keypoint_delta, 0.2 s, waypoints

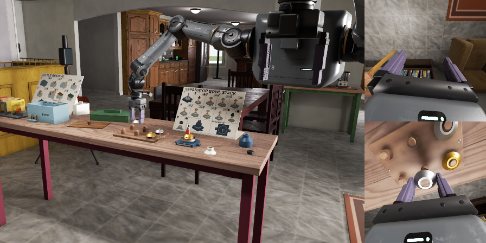R -235 389 1577, 0 100 0, 82 0 -57, 55. L 216 52 608, 0 100 0, 82 0 -57, 94. Base. Camera 487, 1 24 97, 100 -2 0

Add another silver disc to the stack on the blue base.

R610460460504500497496500503 L501500500 B500500501
